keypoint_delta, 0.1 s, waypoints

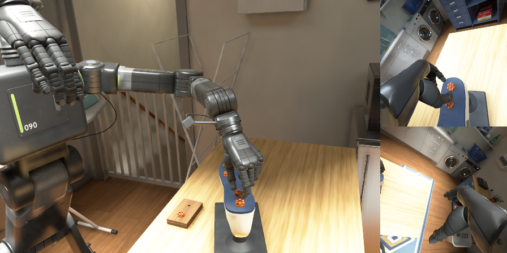R -230 121 526, 0 100 0, 78 0 -62, 96, tips 15 -12 123, 21 106 124, 4 106 125, -13 107 122, -28 104 102. L 94 438 699, 1 100 0, -42 0 91, 18, tips 17 -24 124, 16 -69 125, 6 -46 67, -10 -40 59, -22 -41 54. Base. Camera 1480, -2 35 94, 100 6 0

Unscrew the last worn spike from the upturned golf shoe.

R500500501500499501500500501t500500500 L492474623526500499476500503t498499500i500499500m500502508r500500506l501502505 B500500500
